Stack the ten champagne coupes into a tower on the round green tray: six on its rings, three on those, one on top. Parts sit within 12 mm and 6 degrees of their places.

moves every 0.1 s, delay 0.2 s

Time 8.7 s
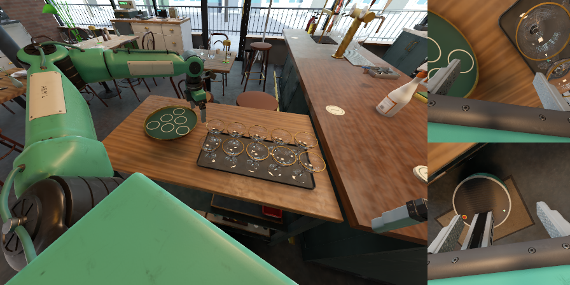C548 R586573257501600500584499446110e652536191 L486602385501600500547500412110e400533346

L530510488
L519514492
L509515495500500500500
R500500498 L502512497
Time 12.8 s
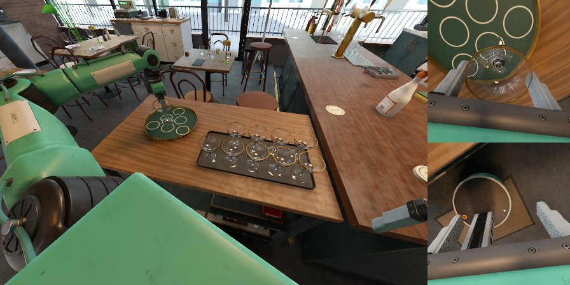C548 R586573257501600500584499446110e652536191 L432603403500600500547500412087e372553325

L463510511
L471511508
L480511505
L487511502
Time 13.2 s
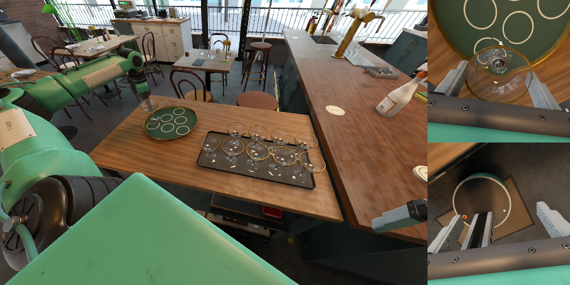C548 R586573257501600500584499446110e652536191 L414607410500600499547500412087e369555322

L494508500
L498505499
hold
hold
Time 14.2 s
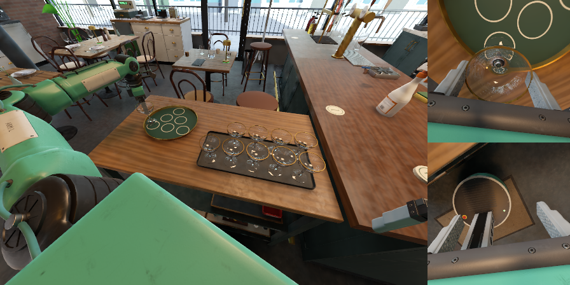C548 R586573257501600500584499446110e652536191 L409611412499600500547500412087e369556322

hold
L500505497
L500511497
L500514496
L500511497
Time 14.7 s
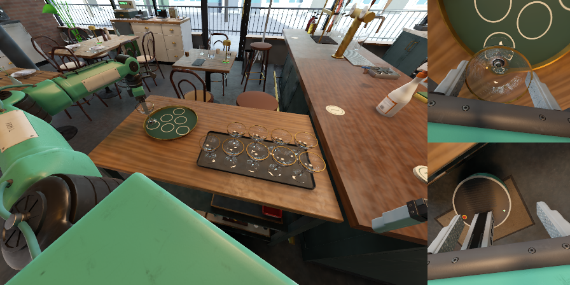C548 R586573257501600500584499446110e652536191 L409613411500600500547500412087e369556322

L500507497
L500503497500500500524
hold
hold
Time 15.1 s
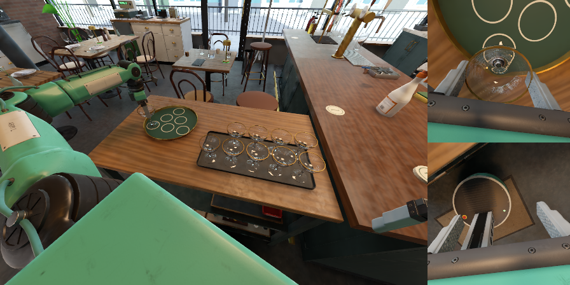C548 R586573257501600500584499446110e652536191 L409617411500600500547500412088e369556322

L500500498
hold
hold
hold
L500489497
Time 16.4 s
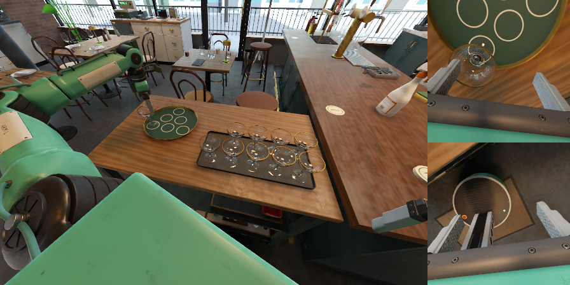C548 R586573258501600500584499446110e652536191 L425601401499600500546501411110e368556321

L546498466499501499500
L546499466499501499500
L547500466499502500500
L547500466
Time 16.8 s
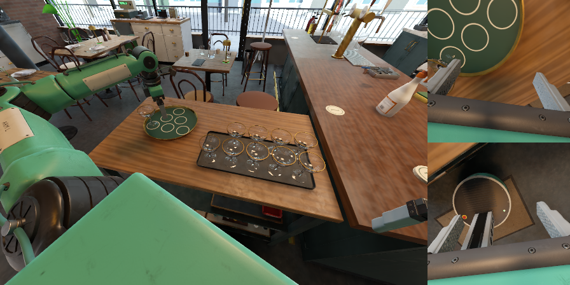C548 R586573258501600500584499446110e652536191 L444599387500600501544501410110e371553324

L547500466e527479527
L547501466500501499500e529477527
L547502466e533476528
L547503467499501499500
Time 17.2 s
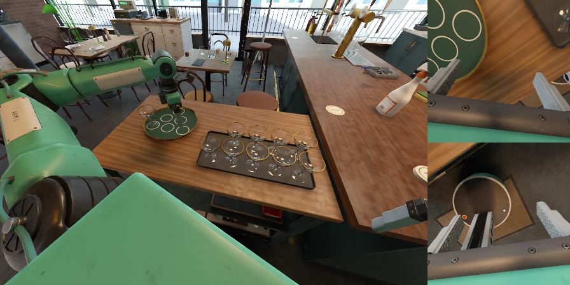C548 R586573258501600500584499446110e652536191 L464600374499600501543501410110e377547331

L546503467499501500500
L543505468500502500500
L540507471
L534509476499501499500e538488522
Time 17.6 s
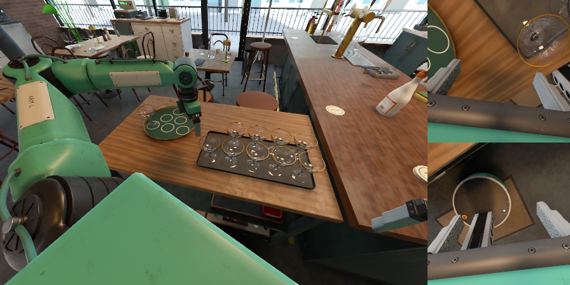C548 R586573258501600500584499446110e652536191 L482601361499600501541501409110e390539341

L527511481499501499500
L517512487
L509512492
L503510496500501500500
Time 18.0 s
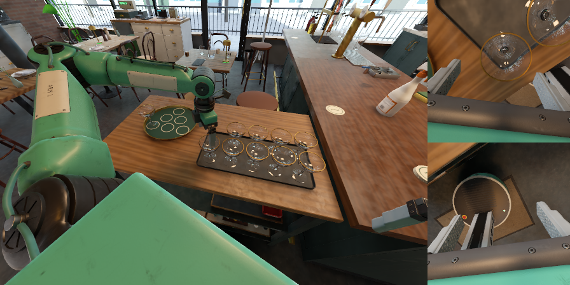C548 R586573258501600500584499446110e652536192 L494605353500600500540500408110e401535347

L501506497
L501503498
hold
L500500498
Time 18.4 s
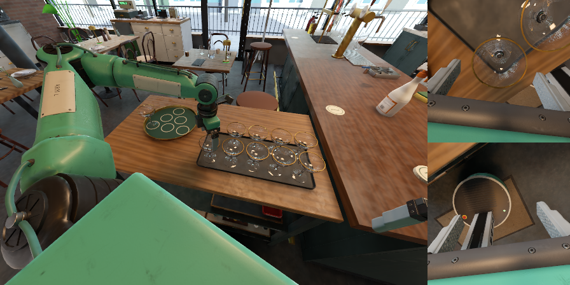C548 R586573258501600500584499446110e652536192 L495608353500600500539500408110e402536348

hold
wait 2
L501510498
L502519498
L502522498
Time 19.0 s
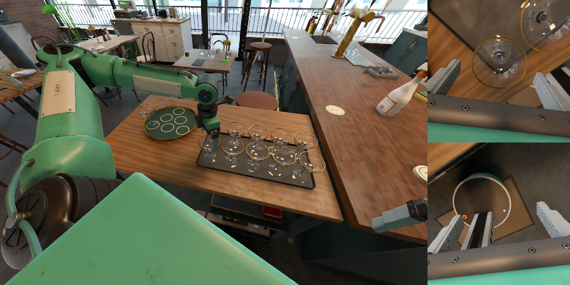C548 R586573258501600500584499446110e652536192 L495609353500600500539500408110e402537348

L501517498
L500510498
L500505498
hold
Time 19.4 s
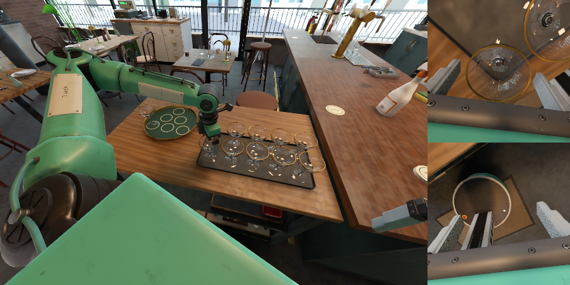C548 R586573258501600500584499446110e652536191 L495617352500600500539500408110e404539349

hold
L500500498500500500474
hold
hold
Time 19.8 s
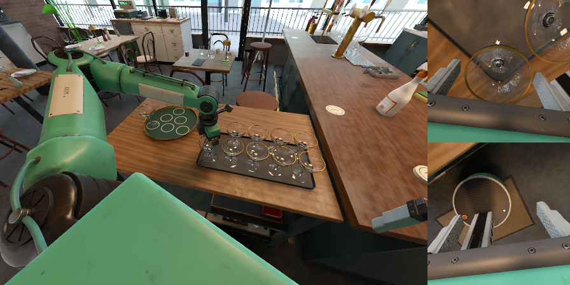C548 R586573258501600500584499446110e652536191 L495617353500600500539500408110e403540349

hold
L500498498
L500489499e505494502
L498479501
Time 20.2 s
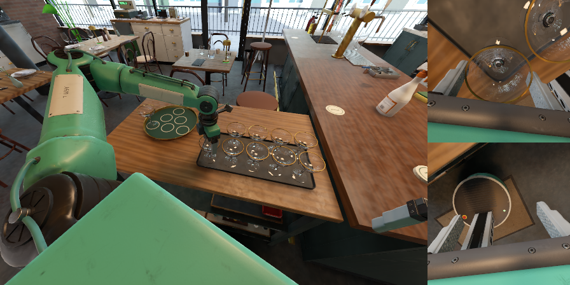C548 R586573258501600500584499446110e652536191 L495617352500600500539500408089e403540349

L491471509501499500500
L481470519
L472475528500499500500
L467483534e482505490
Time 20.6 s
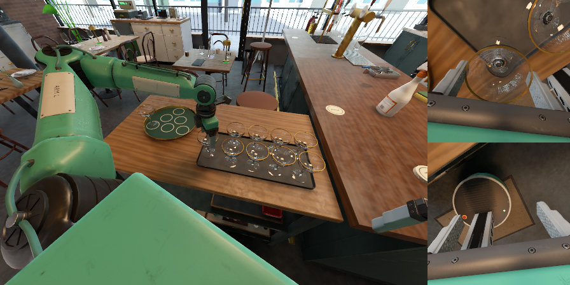C548 R586573258501600500584499446110e652536192 L491606357500600501540501408089e398537346

L465489538500499500500e486506492
L465492538e489507494
L464495538501498500500e493507496
L464498538e498506499
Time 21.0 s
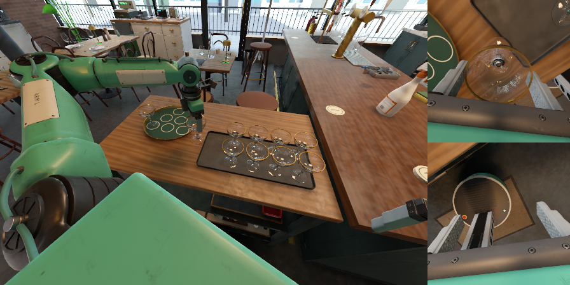C548 R586574258501600500584499446110e652536191 L477601373500600500541499409089e387542339

L464499538e501503501
L464500538500499501500
L464501538
L465502538501499500500
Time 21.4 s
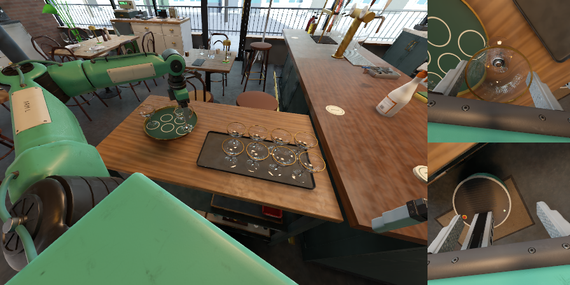C548 R586573257501600500584499446110e652536191 L461601390500600500543500410089e381545335

L465503538501499500500
L464503538501498500500e516495514
L465503539e520493517
L465504538e522493518
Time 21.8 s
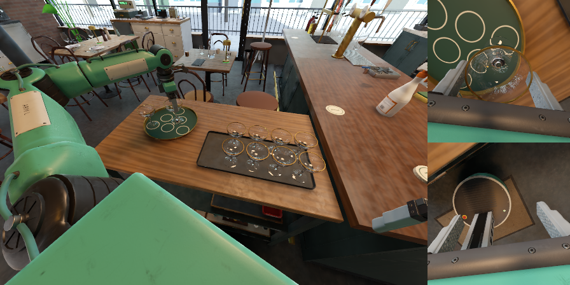C548 R586573257501600500584499446110e652536191 L444602409501600500545499410089e380547334

L467507535501499501500e525493520
L470507532
L476509526501499501500
L481511520500499500500
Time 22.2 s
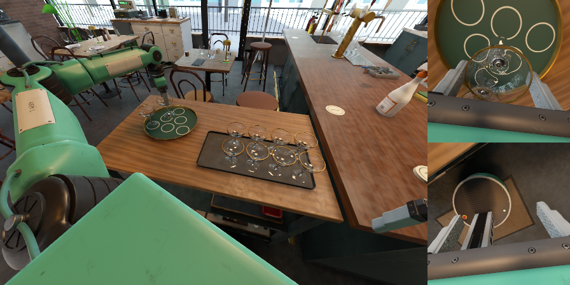C548 R586573257501600500584499446110e652536191 L432605422500600500545500411089e384545337

L489512512500499500500
L494512505
L498508500
L499505498
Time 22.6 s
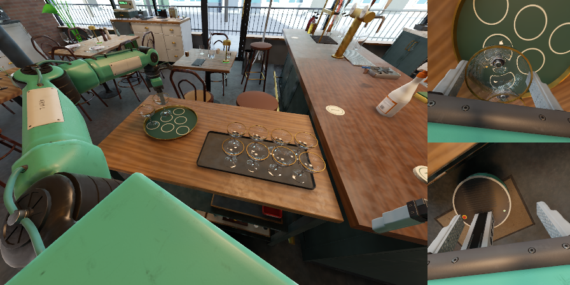C548 R586573257501600500584499446110e652536191 L426610429500600500546500411089e386546339

hold
L500500497500499500500
hold
hold
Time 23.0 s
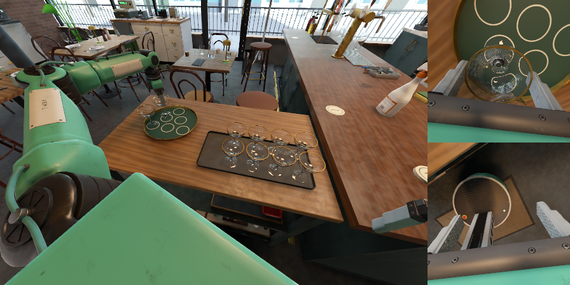C548 R586573257501600500584499446110e652536191 L426612429500600500547500412089e387547339

L499504496
L498510495
L498513495
L498510496
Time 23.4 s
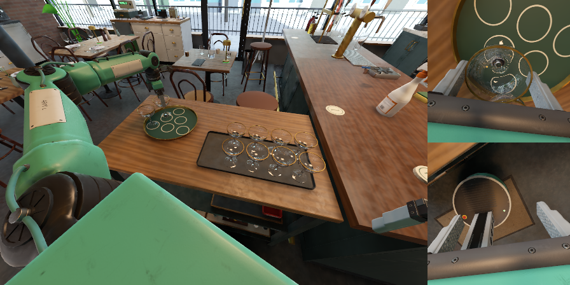C548 R586573257501600500584499446110e652536191 L426614429500600500547500412089e386548339

L499506497
L500503497500500500521
hold
hold
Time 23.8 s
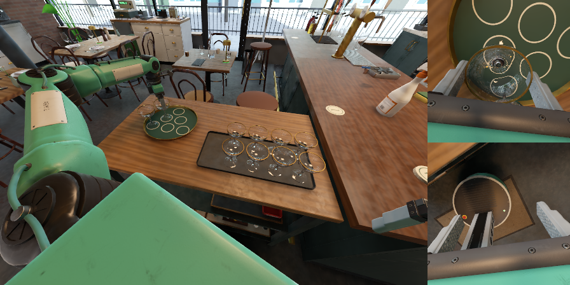C548 R586573257501600500584499446110e652536191 L425617429500600500547500412099e386549340

L499500497
hold
hold
hold
hold
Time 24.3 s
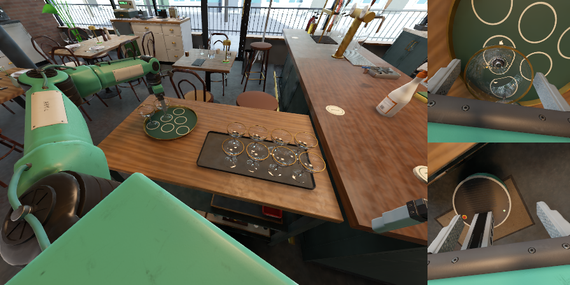C548 R586573257501600500584499446110e652536191 L425618429501600500547500412110e386549339

L500488497
L501476497
L506466493e518487512
L514464489500500501500
L529471482
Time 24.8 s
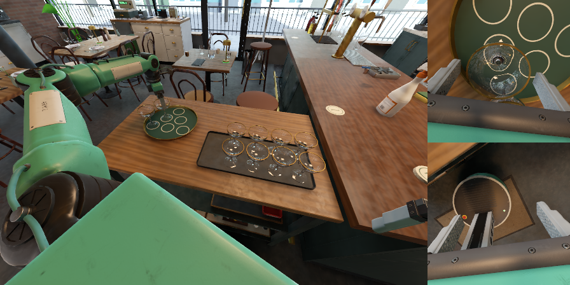C548 R586573257501600500584499446110e652536191 L426611428501600500547500412110e385547338

L541483475
L547491471
L548494471e524491517
L549496471e526489517
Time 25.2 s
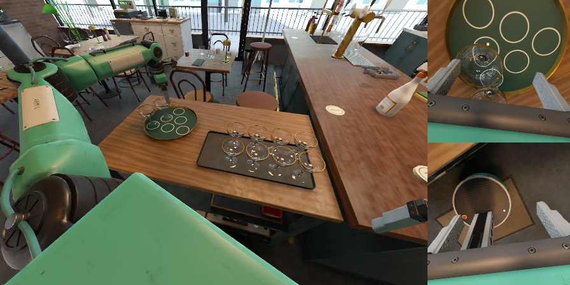C548 R586573257501600500584499446110e652536191 L439601421500600501547501412110e386544339

L549497471e528489518
L548498471e530490519
L549499471e532491520
L549500471e534491520
